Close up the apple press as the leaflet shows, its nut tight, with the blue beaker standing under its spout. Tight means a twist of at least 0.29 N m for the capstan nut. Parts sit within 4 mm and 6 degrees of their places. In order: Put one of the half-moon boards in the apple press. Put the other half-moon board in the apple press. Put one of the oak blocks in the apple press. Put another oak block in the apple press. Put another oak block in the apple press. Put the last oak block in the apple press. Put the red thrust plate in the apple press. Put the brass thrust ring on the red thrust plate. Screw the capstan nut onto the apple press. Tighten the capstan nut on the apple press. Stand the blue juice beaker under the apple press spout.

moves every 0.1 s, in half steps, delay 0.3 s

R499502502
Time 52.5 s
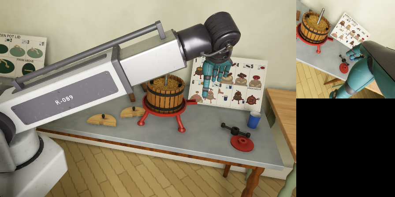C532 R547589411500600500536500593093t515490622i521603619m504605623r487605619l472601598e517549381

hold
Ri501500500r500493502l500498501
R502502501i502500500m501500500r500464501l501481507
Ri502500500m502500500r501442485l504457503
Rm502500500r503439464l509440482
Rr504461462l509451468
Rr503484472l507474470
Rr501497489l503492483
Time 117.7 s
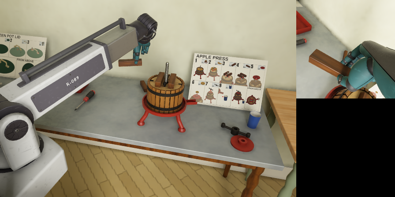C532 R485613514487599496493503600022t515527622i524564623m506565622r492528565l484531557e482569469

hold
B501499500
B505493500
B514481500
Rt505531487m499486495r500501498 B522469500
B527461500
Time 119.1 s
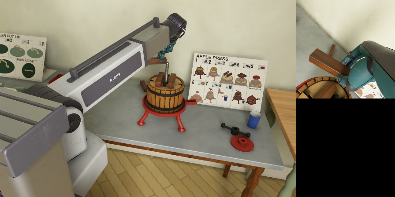C532 R516614522487599496493503600022t515527622i524564623m506565623r493529565l484531557e512569477

hold
hold
R518500495500506500500
R536498488500512500500
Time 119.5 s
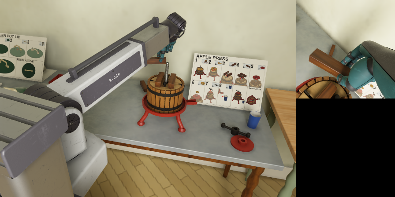C532 R515613522487599496493503600022t515527622i524564623m506565623r493529565l484531557e512569477

R556496476502520501500
R566496466502526501500
R553500453502526501500
R533506448503524499500
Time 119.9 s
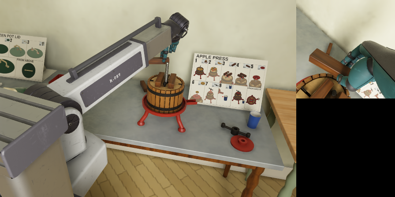C532 R523612519487599498502502600022t515527622i524564623m506565623r493529565l484531557e517569473

R516516460503516499500
R506522480
R503516492500502500500
hold
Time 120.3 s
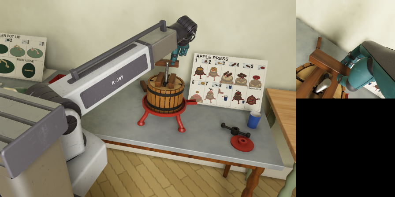C532 R531613511486599502518500598022t515527622i524564623m506565623r493529565l484531557e520569465

hold
R499502502
hold
hold
R501516498502500501500
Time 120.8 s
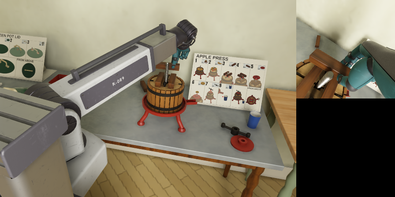C532 R531615509486599503520500598022t515527622i524564623m506565623r493529565l484531557e519572462

R500530496503500502500
R500532496503500502500
R501528498
R501522498502500501500
R500518500
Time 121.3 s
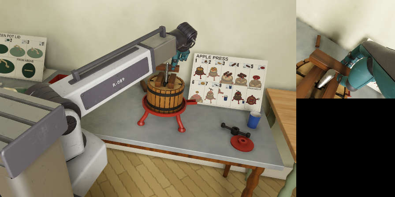C532 R531618508486599504520499598022t515527622i524564623m506565623r493529565l484531557e519575461

R502512501
R502506501
hold
hold
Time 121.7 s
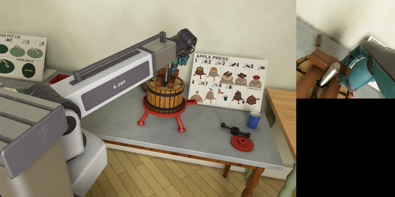C532 R531623508485599505520498598022t515527622i524564623m506565623r493529565l484531557e519579460

Rt502516495i499491498m500493497r500500499l500500501
Rt500499500i500499500m500499500r500499500l499500500
Ri500501500m500501500r499500500l501500500
Rr500501500l501500500
Rt500500499i500501500m500501500r500501500
Ri500501500m500501500
Rt500496500i500508500m500505500l500500501
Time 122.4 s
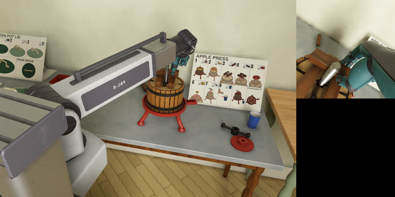C532 R531623508485599505520498598026t516525622i524567623m506566623r493529565l484531557e519579460

Rt500493500i499508499m500508499r499500505l499500505
Rt499493500i499507499m500508499r499499506l500499507
Rt499497500m500505500r499501509l499501507
Rl500500504
Rt500501500r500502505l500500503
R500494500r500502503l500501506
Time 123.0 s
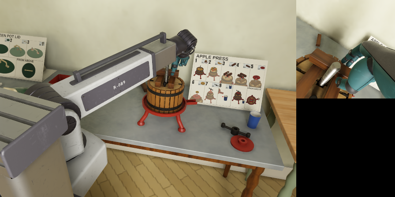C532 R531623508485599505520498598039t516519622i524574623m506574623r492529570l483531561e519579460

R500476500
R504462512500502500500r500501501l499502504
R507456533499508502500
R509472560497518501500
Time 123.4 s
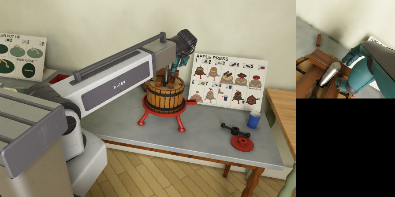C532 R531623508485599505520498598041t515519622i523575623m506576623r492531576l483531566e519579460

R507504585497530501500l500500501
R495532597497534501500
R479550593498536499500
R464562586501536498500
